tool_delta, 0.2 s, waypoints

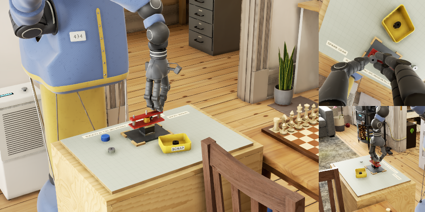R -13 773 1750, 0 100 0, -46 0 -89, 11, tips 0 -18 176, 15 17 178, -15 15 178. Camera 894, -1 41 91, 100 1 0

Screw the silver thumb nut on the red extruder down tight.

R501500499499500550489t500507497i500494498m500494497
